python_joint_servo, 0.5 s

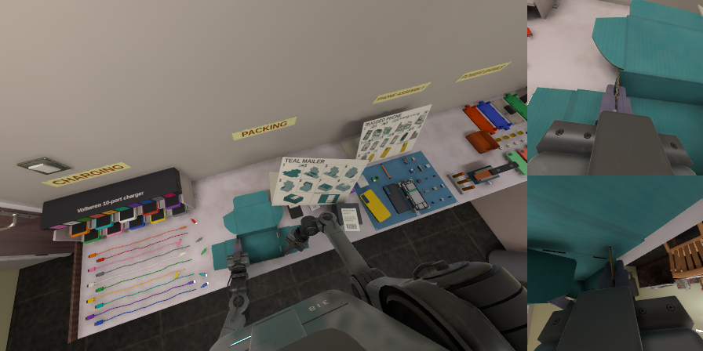R joints -14 4 6 68 -81 -52 120, 143 -118 886, -34 56 -76, -84 -54 -2, 6. L joints -31 5 -30 76 21 12 6, 262 102 898, 83 -15 -53, -17 -99 1, 6. Torso joints 740. Base. Head -20 69. Camera 213 -19 1847, 34 -12 -93, -34 -94 0
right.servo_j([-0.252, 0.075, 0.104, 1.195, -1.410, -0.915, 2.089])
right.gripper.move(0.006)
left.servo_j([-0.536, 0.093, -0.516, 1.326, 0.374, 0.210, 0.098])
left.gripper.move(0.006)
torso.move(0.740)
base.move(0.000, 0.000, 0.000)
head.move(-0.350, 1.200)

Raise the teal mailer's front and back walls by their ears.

right.servo_j([-0.303, 0.075, 0.076, 1.275, -1.336, -0.915, 2.008])
right.gripper.move(0.000)
left.servo_j([-0.556, 0.107, -0.512, 1.397, 0.376, 0.140, 0.085])
left.gripper.move(0.000)
